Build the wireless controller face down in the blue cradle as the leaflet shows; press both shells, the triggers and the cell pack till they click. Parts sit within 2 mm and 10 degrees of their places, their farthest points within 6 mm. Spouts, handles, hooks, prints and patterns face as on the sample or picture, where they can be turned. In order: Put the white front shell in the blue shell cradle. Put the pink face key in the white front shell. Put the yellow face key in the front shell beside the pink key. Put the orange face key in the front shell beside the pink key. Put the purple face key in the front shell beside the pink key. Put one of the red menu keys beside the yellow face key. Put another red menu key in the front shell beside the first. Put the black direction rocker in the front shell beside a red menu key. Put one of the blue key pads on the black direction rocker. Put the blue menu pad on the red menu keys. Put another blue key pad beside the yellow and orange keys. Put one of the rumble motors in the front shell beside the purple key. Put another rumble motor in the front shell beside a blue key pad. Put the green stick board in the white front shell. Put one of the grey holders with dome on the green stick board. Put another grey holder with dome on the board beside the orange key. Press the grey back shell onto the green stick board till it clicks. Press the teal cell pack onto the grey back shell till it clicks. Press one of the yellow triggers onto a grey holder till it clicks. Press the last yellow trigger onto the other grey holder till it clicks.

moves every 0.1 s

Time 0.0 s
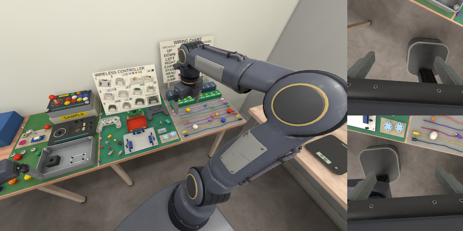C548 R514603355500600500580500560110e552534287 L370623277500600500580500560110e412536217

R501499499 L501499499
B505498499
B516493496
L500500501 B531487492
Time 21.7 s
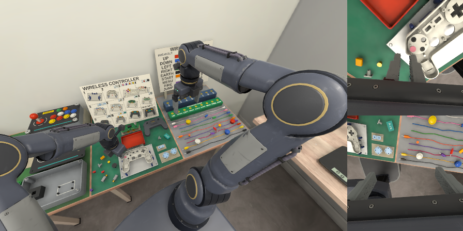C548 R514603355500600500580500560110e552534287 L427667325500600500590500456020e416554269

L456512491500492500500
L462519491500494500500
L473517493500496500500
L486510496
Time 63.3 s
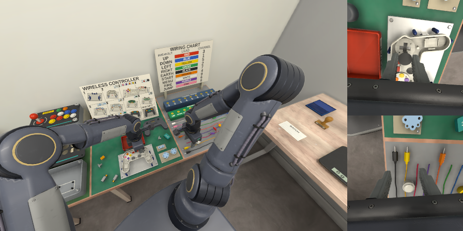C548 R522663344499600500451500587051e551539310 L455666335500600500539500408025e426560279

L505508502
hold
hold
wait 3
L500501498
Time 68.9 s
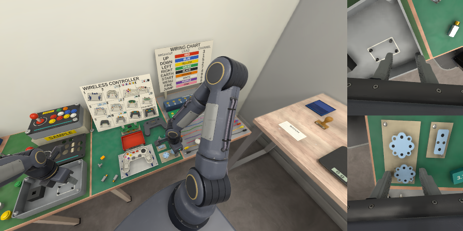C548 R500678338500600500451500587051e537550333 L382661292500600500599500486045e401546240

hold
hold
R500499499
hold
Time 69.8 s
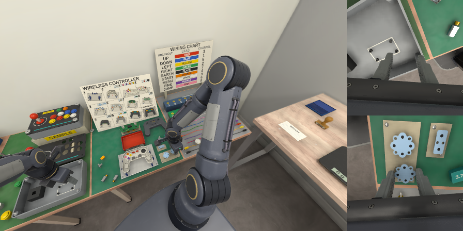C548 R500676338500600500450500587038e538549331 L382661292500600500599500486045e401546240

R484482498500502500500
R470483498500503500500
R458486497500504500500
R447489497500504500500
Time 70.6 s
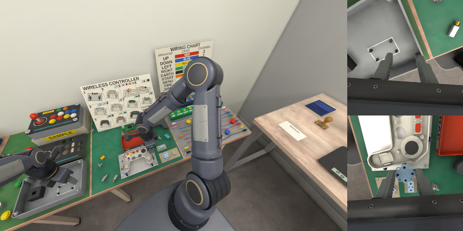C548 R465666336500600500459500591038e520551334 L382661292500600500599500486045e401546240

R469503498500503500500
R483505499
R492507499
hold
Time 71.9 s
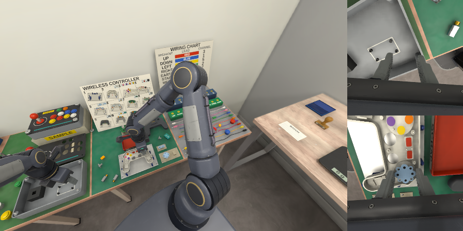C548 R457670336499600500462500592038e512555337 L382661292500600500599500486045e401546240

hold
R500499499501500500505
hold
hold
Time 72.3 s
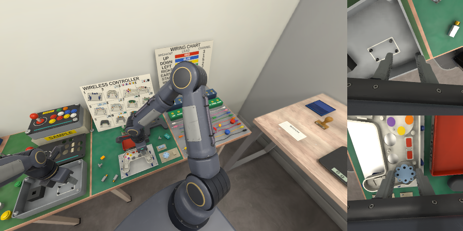C548 R457670336500600501462499592041e512555337 L382661292500600500599500486045e401546240

hold
hold
hold
R501497499
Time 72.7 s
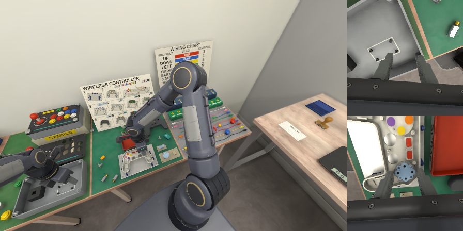C548 R457670336500600500462499592043e512555336 L382661292500600500599500486045e401546240

R502493499
R507489501500500500484
R514488505
R526493509
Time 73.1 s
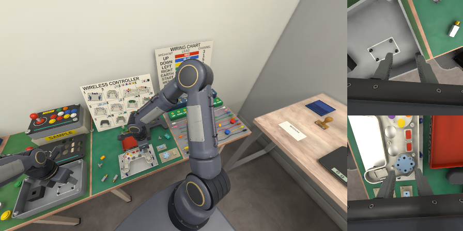C548 R461666337499600501462499592028e516553335 L382661292500600500599500486045e401546240

R537501512
R542509514
R541515514
R533517511
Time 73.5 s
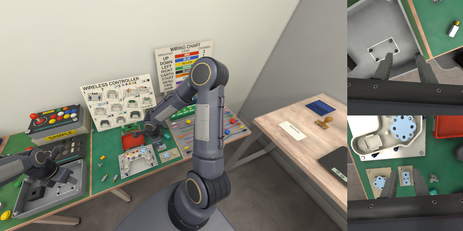C548 R477671343499600500462500593027e526551335 L382661292500600500599500486045e401546240

R524514508
R512508504
R506503501
hold
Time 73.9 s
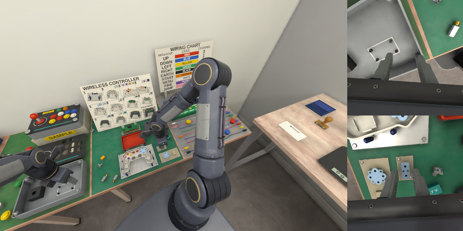C548 R481674344499600500462500592027e528552336 L382661292500600500599500486045e401546240

hold
hold
R500503500e501505505
R500506501499501499500e499507507
R501508500e496507507
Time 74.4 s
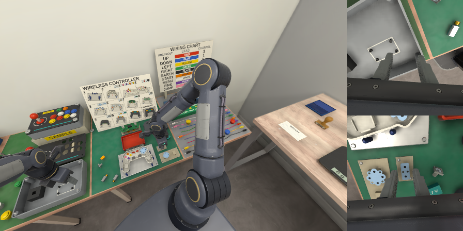C548 R481675345500600500462500593027e528554337 L382661292500600500599500486045e401546240

R501507499500500500500
R501505499
R500503500
hold
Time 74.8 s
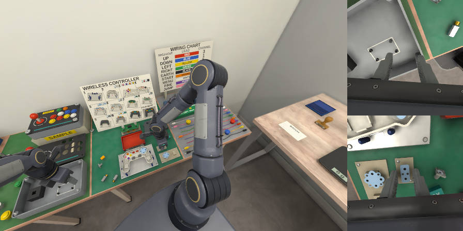C548 R481678345500600500462500593027e527555338 L382661292500600500599500486045e401546240

R500500499
R501500499500500500486
hold
hold
R500499499
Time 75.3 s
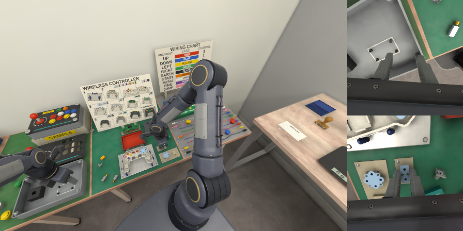C548 R482678345500600500462500593016e527555339 L382661292500600500599500486045e401546240

hold
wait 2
R501495499
R500490499
R495484498
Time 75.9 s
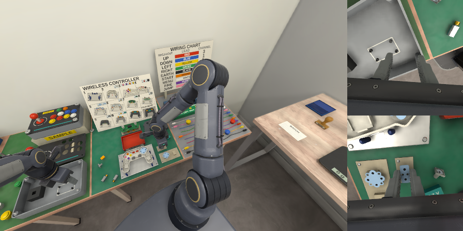C548 R481676345500600500462500593016e528554338 L382661292500600500599500486045e401546240

R489481496
R479480493
R468482490
R458485487
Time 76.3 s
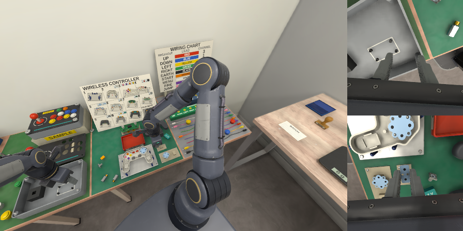C548 R473668342500600500462500593016e525552335 L382661292500600500599500486045e401546240

R453488485
R452493484
R454498485
R462503488
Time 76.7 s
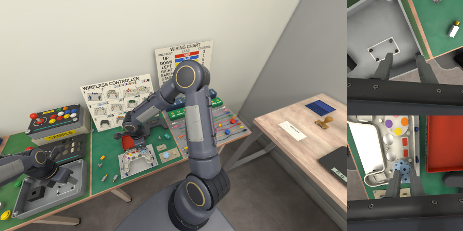C548 R454665336500600500462500593016e512554336 L382661292500600500599500486045e401546240

R472506491
R485508495
R494508497
hold
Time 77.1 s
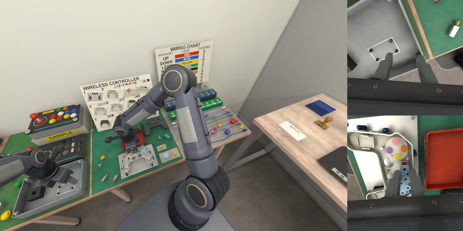C548 R446668334500600500462500593016e504558337 L382661292500600500599500486045e401546240

R500501499
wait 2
R501500500
R502501500501500501500
R503502500
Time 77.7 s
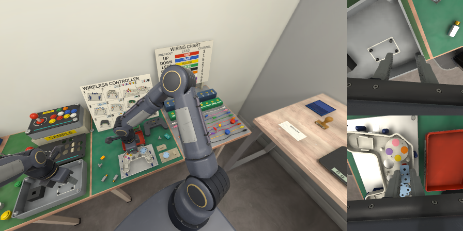C548 R446669334500600500462500593016e504558337 L382661292500600500599500486045e401546240

R502503500
hold
hold
hold
R501500499500500500504
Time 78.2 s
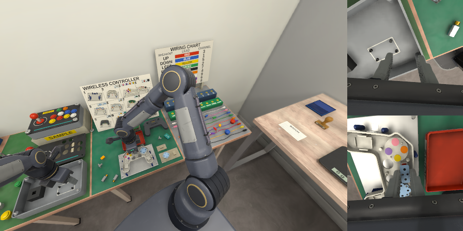C548 R446670334499600500462499593016e504558337 L382661292500600500599500486045e401546240

hold
R501499499
R503494499
R508489499500500500531
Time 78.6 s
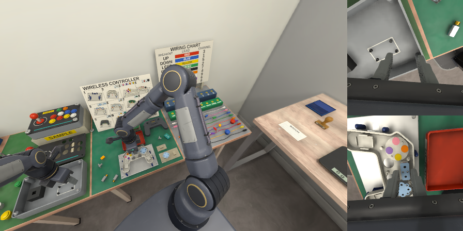C548 R447669334499600500462499593027e504558336 L382661292500600500599500486045e401546240

R518486498
R530488497e527488497
R542492497500499500500
R551498496
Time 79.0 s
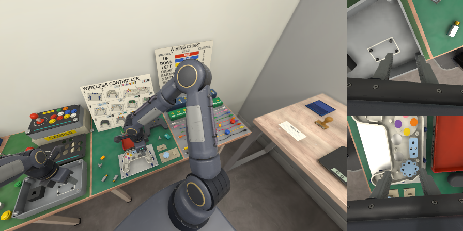C548 R460665333499600501462499592051e515553334 L382661292500600500599500486045e401546240

R557505496
R555511496500499500500
R551515496
R544517496
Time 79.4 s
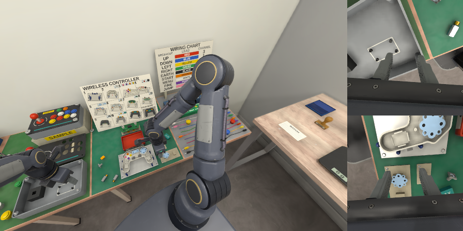C548 R482670332499600500461499592051e527548331 L382661292500600500599500486045e401546241

R532514497
R519509497
R509504498
hold
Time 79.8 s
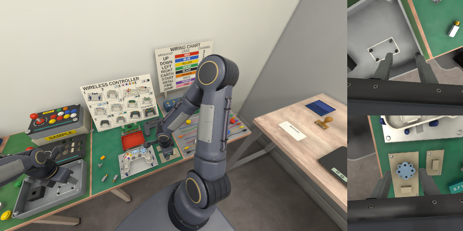C548 R489674331499600500461499592051e530548331 L382661292500600500599500486045e401546241

R501500500
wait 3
R500503499499499499500
R501507500
R501509500
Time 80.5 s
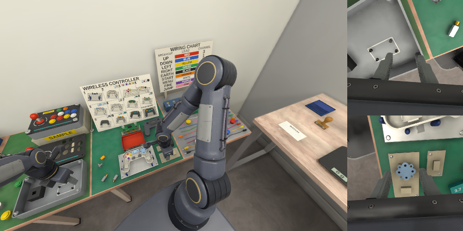C548 R489675331500600499460501592051e529549332 L382661292500600500599500486045e401546241

R501508500
R500505499
R500503500
hold
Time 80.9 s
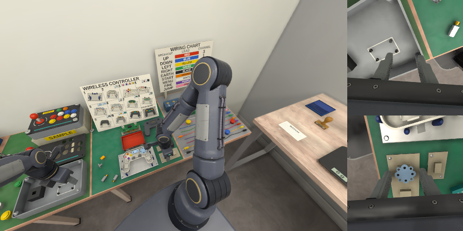C548 R489678331500600499460501592051e527551334 L382661292500600500599500486045e401546241

hold
hold
R501499499500500500485
hold
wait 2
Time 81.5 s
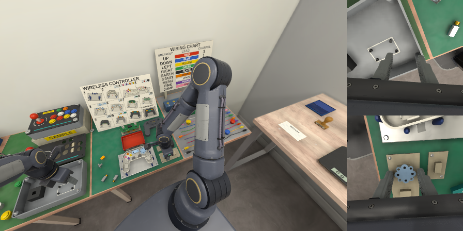C548 R489678331500600499460501592038e527551334 L382661292500600500599500486045e401546241

hold
hold
R500497499 L500499499500499500500
R500493499 L500499499500497500500
R497486499 L500499499500494500500
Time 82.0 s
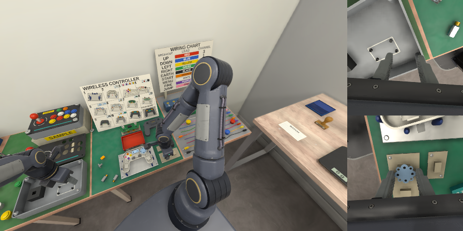C548 R489677331500600499460501592038e528550333 L382661292500600500599500487045e401546240

R491479499 L501500500500490500500
R480477498 L501500500500486500500
R467481497 L501499500500483500500
R455486496 L500499499500481500500
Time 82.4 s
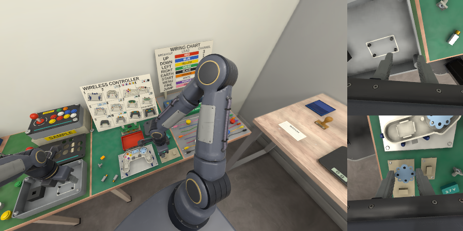C548 R481669331500600500460501592038e528547330 L382661292500600500600500506045e402546242

R447490495500501500500 L500500499500480500500
R445493495 L500500499500480500500
R442495495 L501499499500480500500
R445498495500501501500 L501499499500481500500
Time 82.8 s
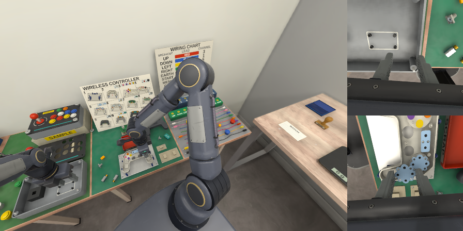C548 R459666329501600499461501592038e514551333 L382661292500600500594500534045e404545243

R447501495e462518507 L501499499500481500500
R455503495e466518505 L501500499500482500500
R466504497e473515503 L501499500500484500500
R478505498e481511501 L501499499500487500500
